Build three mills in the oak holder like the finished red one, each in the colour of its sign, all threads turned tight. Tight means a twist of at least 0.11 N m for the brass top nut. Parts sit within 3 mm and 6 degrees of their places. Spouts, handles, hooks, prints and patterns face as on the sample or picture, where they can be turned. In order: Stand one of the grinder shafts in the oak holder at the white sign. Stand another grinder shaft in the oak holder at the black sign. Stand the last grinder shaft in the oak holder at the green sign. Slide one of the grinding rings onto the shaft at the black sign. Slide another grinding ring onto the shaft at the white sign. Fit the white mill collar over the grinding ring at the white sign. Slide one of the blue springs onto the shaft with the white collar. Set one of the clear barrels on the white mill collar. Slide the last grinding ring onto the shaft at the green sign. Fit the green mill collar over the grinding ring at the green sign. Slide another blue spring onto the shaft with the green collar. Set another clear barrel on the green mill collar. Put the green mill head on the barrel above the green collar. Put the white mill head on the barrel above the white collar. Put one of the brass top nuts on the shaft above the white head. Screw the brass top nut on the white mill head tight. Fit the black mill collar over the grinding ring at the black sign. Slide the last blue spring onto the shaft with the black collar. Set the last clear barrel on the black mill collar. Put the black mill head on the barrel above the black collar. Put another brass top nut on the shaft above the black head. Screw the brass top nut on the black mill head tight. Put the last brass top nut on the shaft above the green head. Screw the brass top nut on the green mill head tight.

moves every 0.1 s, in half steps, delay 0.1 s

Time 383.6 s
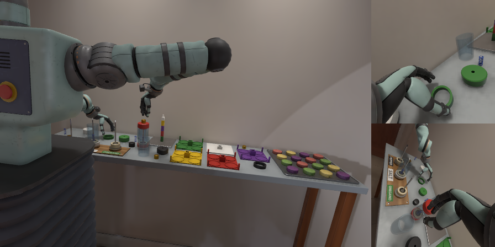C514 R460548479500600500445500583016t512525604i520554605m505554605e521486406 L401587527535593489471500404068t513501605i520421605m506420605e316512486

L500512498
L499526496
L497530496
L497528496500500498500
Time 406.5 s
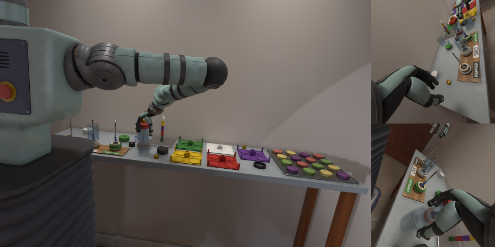C514 R460569478500600500420500560065t512501604i520578605m505578605e521499412 L333548493500600500428500431023t513478605i520443606m505443606e260480437

R500538500 L500498498
R500534498
R500520498
hold
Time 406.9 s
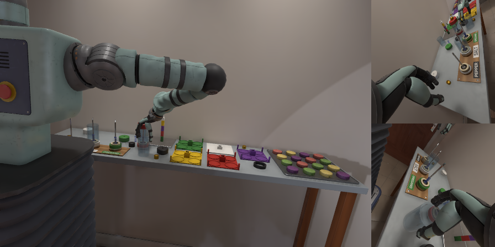C514 R460577478500600500420500560065t512501604i520578605m505578605e521503414 L333548493500600500428500431023t513478605i520443606m505443606e260480437

hold
Rt500503500i500498500m500497500
Rt500505500i500496500m500495500
Rt500505500i500495500m500495500
Rt500505500i500495500m500495500
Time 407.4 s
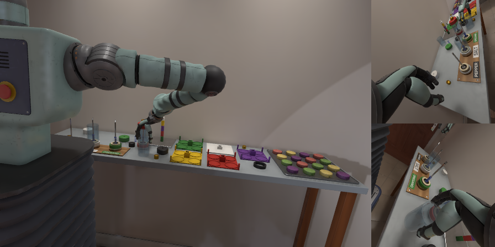C514 R460578478500600500420500560061t512503604i520577605m505576605e521504414 L333548493500600500428500431023t513478605i520443606m505443606e260480437

Rt500505500i500495500m500495500
Rt500505500i500495500m500495500
Rt500505500i500495500m500495500
Rt500499500i500499500m500498500
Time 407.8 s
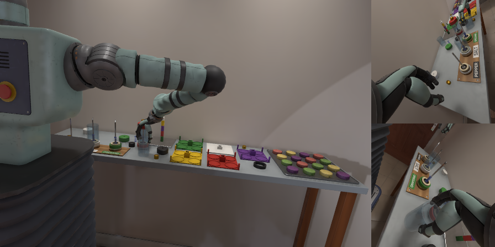C514 R460578478500600500420500560050t513508604i520570605m505570605e521504414 L333548493500600500428500431023t513478605i520443606m505443606e260480437

Rt500504500i500499500
Rt501509500i499497500m500497500
hold
Rt501509499i499496499m500496499
Ri500495500
Rt500508499m500495499
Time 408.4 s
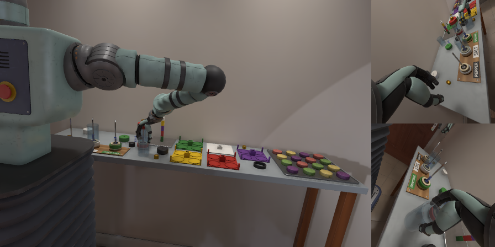C514 R460578478500600500420500560047t513509604i520570605m505569605e521504414 L333548493500600500428500431023t513478605i520443606m505443606e260480437

hold
R500494498
R500484498
R496470499
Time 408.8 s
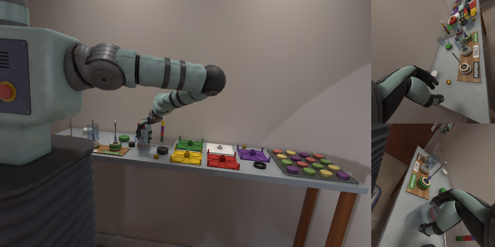C514 R460577478500600500420500560047t513509604i520569606m505569605e521503414 L333548493500600500428500431023t513478605i520443606m505443606e260480437

R486450500
R474432503500498500500
R461418507
R448412507500502500500
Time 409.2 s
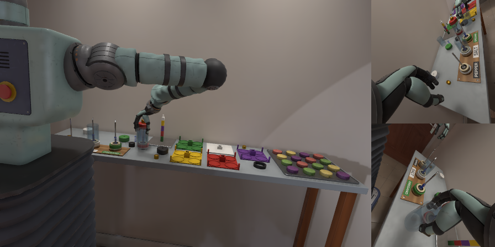C514 R456566479500600500419500559047t513509604i520569606m505569605e521499414 L333548493500600500428500431023t513478605i520443606m505443606e260480437

R444410507500510500500
R443412510500516500500
R439414510500522500500
R437418510500524502500
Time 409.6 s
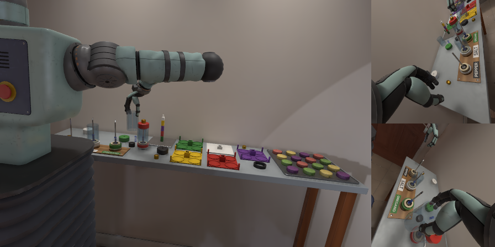C514 R443547481501600500425500566047t513509604i520569606m505569605e519494421 L333548493500600500428500431023t513478605i520443606m505443606e260480437

R435426511500524502500
R435438511500522500500e465476571
R443468510500520500500e464486565
R455498508500516502500e472504550
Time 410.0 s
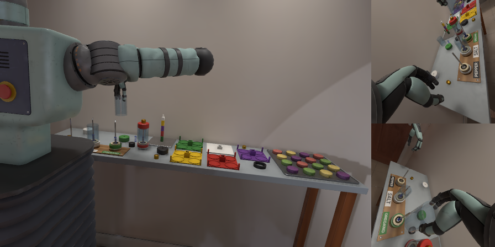C514 R429532484501600500437501578047t513509604i520569606m505569605e513489435 L333548493500600500428500431023t513478605i520443606m505443606e260480437

R474518503500512502500
R490528499500508502500
R497520496500504502500
hold
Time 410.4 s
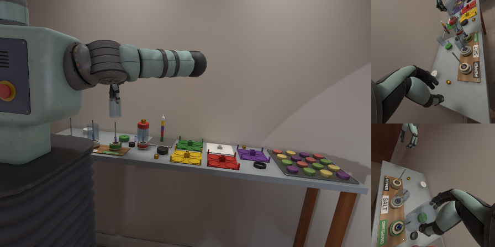C514 R424537485500600500444500583047t513509604i520569606m505569605e508492442 L333548493500600500428500431023t513478605i520443606m505443606e260480437

hold
hold
R504516497500500502500
R506538497499500504500
R506560497
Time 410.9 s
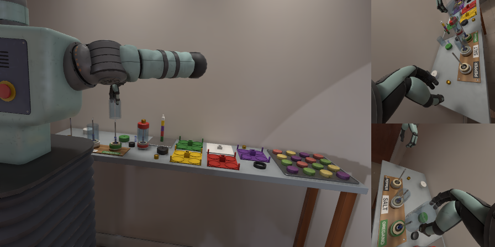C514 R424539485499600500444500583047t513509604i520569606m505569605e509494442 L333548493500600500428500431023t513478605i520443606m505443606e260480437

R502578498
R502588498
R502588498
R500570498
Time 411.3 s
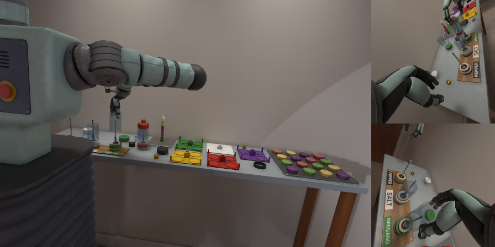C514 R425556485498600499444500583047t513509604i520569606m505569605e509505441 L333548493500600500428500431023t513478605i520443606m505443606e260480437

R500548498
R499534496
R501524496t500506500i499497500m500497500
R502510498t500502500i500499500m500499500
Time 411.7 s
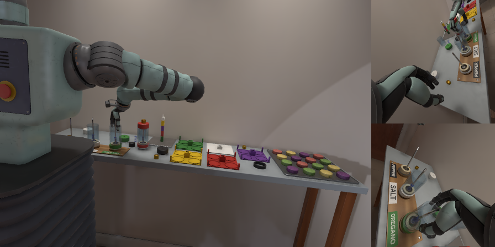C514 R425569485498600499444500583047t513509604i520569606m505569605e508515440 L333548493500600500428500431023t513478605i520443606m505443606e260480437

Rt500499500i500501500m500501500
Rt500499500
Rt500498500i500502500m500502500
Rt500498500i500503500m500503500
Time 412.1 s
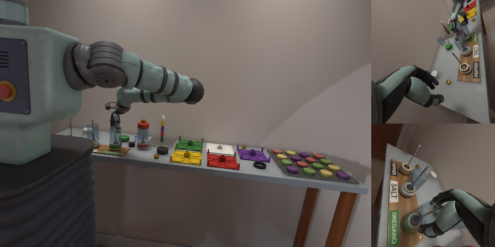C514 R425570485498600499444500583050t512507604i521571606m505570605e508516440 L333548493500600500428500431023t513478605i520443606m505443606e260480437

Rt500494500i500506500m500506500
Rt500493500i500507500m500507500
Rt500495500
hold
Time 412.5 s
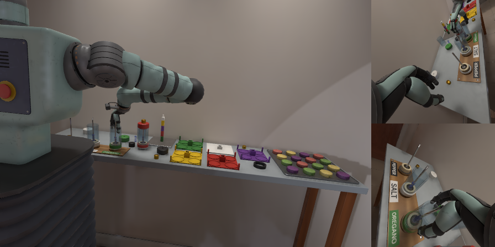C514 R425570485498600499444500583060t512503604i521576606m505575605e508516440 L333548493500600500428500431023t513478605i520443606m505443606e260480437

hold
hold
R500482498t500498500i499501500m500502500
R502470500
R512470513
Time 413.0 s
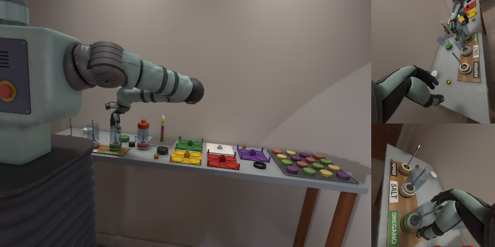C514 R425569485498600499444499583065t512500604i520579606m505578605e508515440 L333548493500600500428500431023t513478605i520443606m505443606e260480437

R522476529
R522492558500502500500
R517510586502506500500
R505528596502518498500
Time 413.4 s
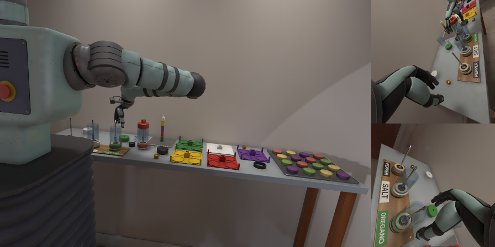C514 R428565492498600499445500583068t512499604i520579606m505579605e508511441 L333548493500600500428500431023t513478605i520443606m505443606e260480437

R490542592502532498500
R482554581502536498500
R481560567502534498500
R486554544502528498500
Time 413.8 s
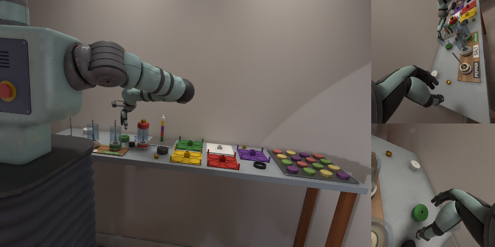C514 R427574513499600499462501592068t512499604i520579606m505580605e498518451 L333548493500600500428500431023t513478605i520443606m505443606e260480437

R493540521504520497500
R499520506
R500506498502504500500
hold
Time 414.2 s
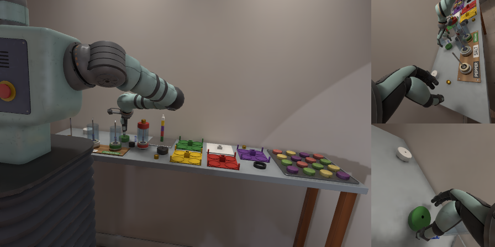C514 R425583520500600500476500597068t512499604i520579606m505580605e491526454 L333548493500600500428500431023t513478605i520443606m505443606e260480437

hold
R502514498
R502530498e494512499
R502536498
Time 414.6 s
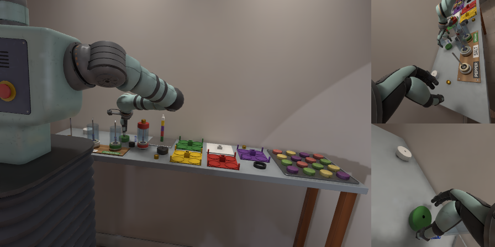C514 R425585520500600500477500597068t512499604i520579606m505580605e490527454 L333548493500600500428500431023t513478605i520443606m505443606e260480437

R502534498
R502520498
hold
hold
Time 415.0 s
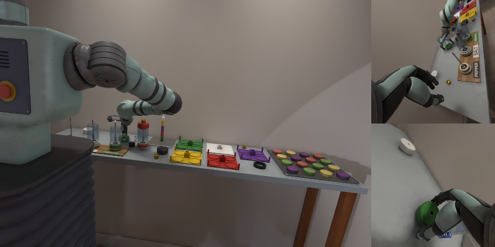C514 R425592520500600500477500597068t512499604i520579606m505580605e489530453 L333548493500600500428500431023t513478605i520443606m505443606e260480437

Rt500503500i500499500m500497500
Rt500506500i500496500m500495500
hold
Rt500505500m500495500
Rt500505500i500497500m500495500
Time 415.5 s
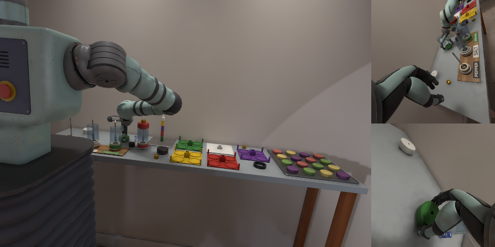C514 R425592520500600500477500597059t512504604i520576606m505575605e489530453 L333548493500600500428500431023t513478605i520443606m505443606e260480437

Rt500505500i500496500m500495500
Rt500505500m500495500
Rt501500500i500496500m500498500
Ri500496500m501500500
Rm500501500
Rt500505500i500501500m500498500
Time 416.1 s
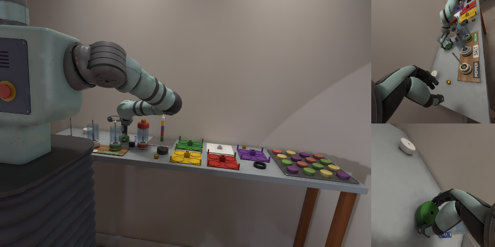C514 R425592520500600500477500597052t513506604i520571606m505571605e489530453 L333548493500600500428500431023t513478605i520443606m505443606e260480437

Rt500510500i500499500m500496499
Rt500511500m500495499
Ri500496500
hold
Rm500495499
hold
R502494498
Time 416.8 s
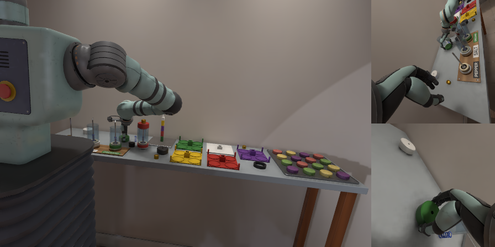C514 R425592520500600500477500597050t513508605i520572606m505571605e489530453 L333548493500600500428500431023t513478605i520443606m505443606e260480437

R502482498
R502466498500498500500
R501444492500496500500
R500424486500494500500
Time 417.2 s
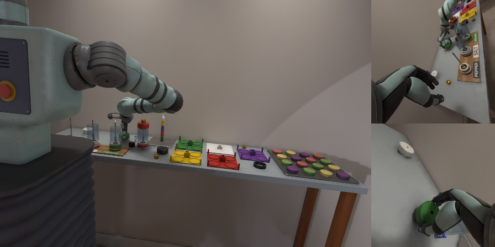C514 R425587519500600500476500597050t513508605i520572606m505571605e490528453 L333548493500600500428500431023t513478605i520443606m505443606e260480437

R501410474500492500500
R499402462500492500500
R499404448500492500500e531438494
R500410436498490500500
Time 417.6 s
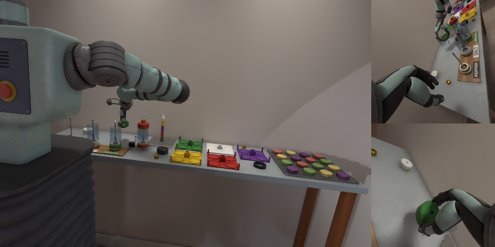C514 R425568513500600501470499596050t513508605i520572606m505571605e496518453 L333548493500600500428500431023t513478605i520443606m505443606e260480437

R500420423498490500500
R499430415498492500500
R498448411498492500500
R499466415498492500500
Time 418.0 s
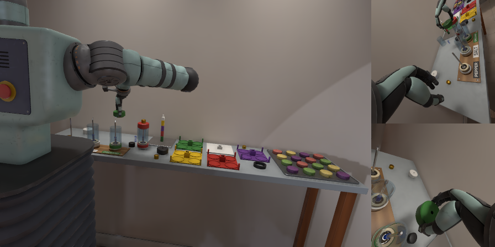C514 R425552497500600501464499593050t513508605i520572606m505571605e503506449 L333548493500600500428500431023t513478605i520443606m505443606e260480437

R500490437498494500500
R499510464498496500500
R500512484
R499504494
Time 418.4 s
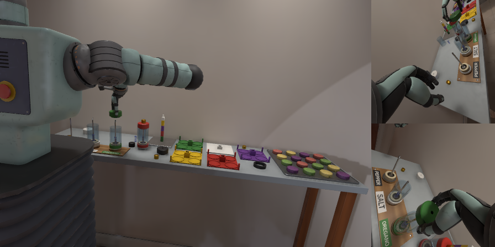C514 R425551485500600500460500592050t513508605i520572606m505571605e506504445 L333548493500600500428500431023t513478605i520443606m505443606e260480437

hold
hold
R502506498498500502500
R502514498494500503500
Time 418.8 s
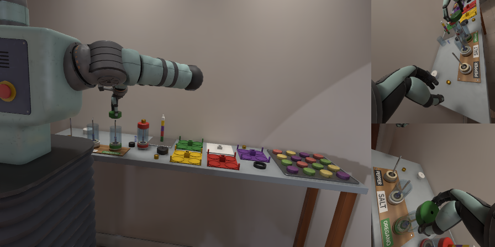C514 R424552485500600500460500592050t513508605i520572606m505571605e506504445 L333548493500600500428500431023t513478605i520443606m505443606e260480437

R502516498
R500516498t499508500m500495500
R500522498
R501528496
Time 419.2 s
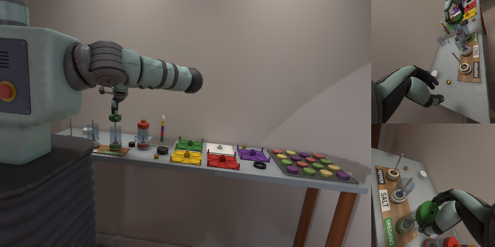C514 R424556485499600497460502592050t513508605i520572606m505571605e506507445 L333548493500600500428500431023t513478605i520443606m505443606e260480437

R501528496
R502524498
R500520498
R500516498t500506500i500497500m500496500
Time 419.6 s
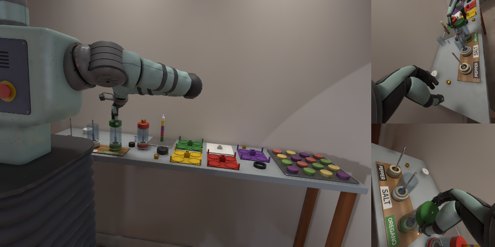C514 R425563485499600497460502592050t512508605i520571606m505571606e506511444 L333548493500600500428500431023t513478605i520443606m505443606e260480437

Rt500502500i500499500m500499500
R502500498t500499500i500501500m500501500
Rt500499500i500502500m500502500
Rt500498500i500503500m500502500
Rt500498500i500503500m500503500
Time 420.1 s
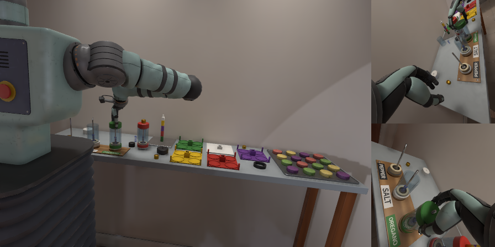C514 R424564485499600497460502592053t512507605i520573606m506572606e506513444 L333548493500600500428500431023t513478605i520443606m505443606e260480437

Rt500494500i500506500m500507500
Rt500494500m500507500
hold
hold
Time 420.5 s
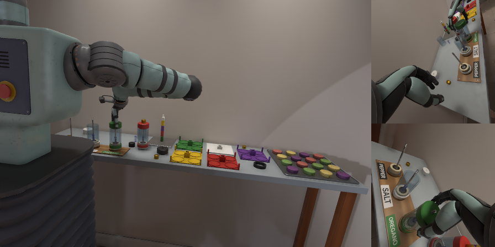C514 R425564485499600497460502592064t512501605i520578606m506579606e506513444 L333548493500600500428500431023t513478605i520443606m505443606e260480437

Rt501498500
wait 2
R500484498 L512506513t500504500i500496500m500496500
R502472498 L522514529t500510500i500491500m500490500
R514472502500498502500 L537526552t500515500i500486500m500485500e527522571
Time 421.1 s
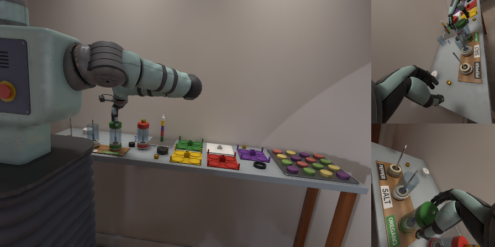C514 R424562485499600498460502592068t513499605i520579606m506580606e506512444 L335550495500600500428500431026t513480605i520441606m505441606e261480439

R533472506500494502500 L549536568t500518500i500483500m500482500
R559470502502492500500 L557540577t500515500i500486500m500486500
R578466496502490500500 L559542579
R589466486502488500500 L559546579
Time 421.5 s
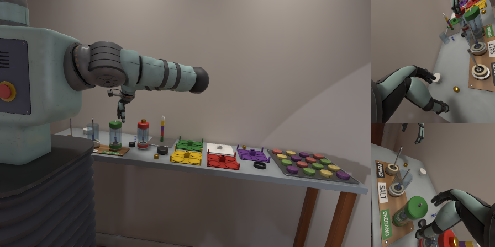C514 R436556486499600498455501589068t513499605i520579606m506580606e514502433 L347560513500600499428499431065t513499605i520422606m505422606e272490461

R590468478502488500500 L557548579
R587472472502488498500 L555550578
R577474472502488498500 L552552576
R557482476500490500500 L550556574
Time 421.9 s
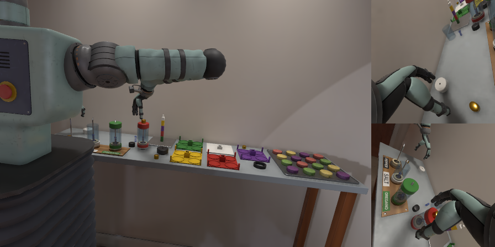C514 R453550481500600500448500585068t513499605i520579606m506580606e520492417 L358570528500600499428499431068t513501605i520421606m505421606e283498472

R538488485500494500500 L543558567
R519494491 L530550546
R505496495 L516538526
L506520511
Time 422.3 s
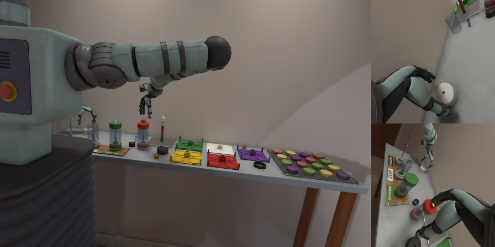C514 R461548479499600500445500583068t513499605i520579606m506580606e521484406 L367583542500600499428499431068t513501605i520421606m505421606e299510481

hold
hold
hold
hold
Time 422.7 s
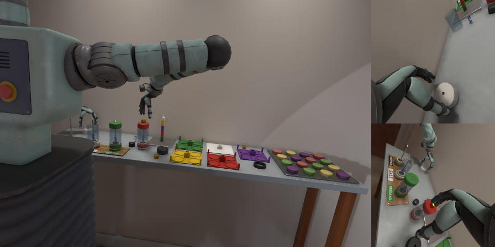C514 R461548479500600500445500583068t513499605i520579606m506580606e521484406 L367583542500600500428500431068t513501605i520421606m505421606e300511481

hold
L498514498
L497530496
L497536496
L498532498e512518500
